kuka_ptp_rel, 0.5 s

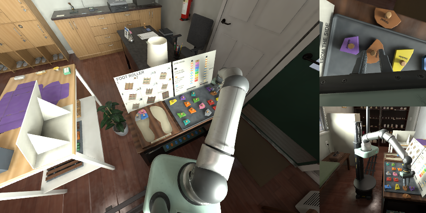R joints 15 64 0 57 -7 44 24, 755 -212 50, 23 -16 -96, -56 -83 0, 25. Torso joints 492. Base. Head 10 54. Camera 5 162 734, 58 10 -81, 17 -99 0

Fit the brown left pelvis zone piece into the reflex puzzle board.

PTP_REL {A1 -0.04, A2 1.51, A3 -0.12, A4 -0.38, A5 0.02, A6 -1.07, A7 0.11}
GRIP(0.4)
